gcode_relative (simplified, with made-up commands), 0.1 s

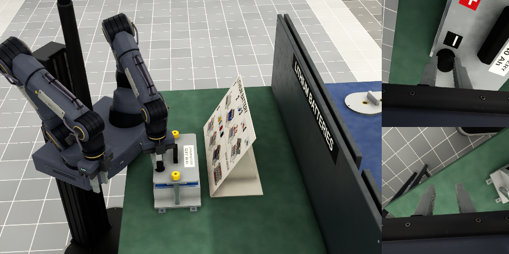R 304 -341 1095, 0 0 -100, -4 100 0, 33. L 360 -96 1008, 0 0 -100, 69 72 0, 24. Base. Camera 1061 -1100 2071, -40 70 -60, 88 47 -3

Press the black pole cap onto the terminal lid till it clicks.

T2 G91 G1 X-0.8 Y-0.2 Z-2.3 A0.0 B0.0 C0.0 S0.0
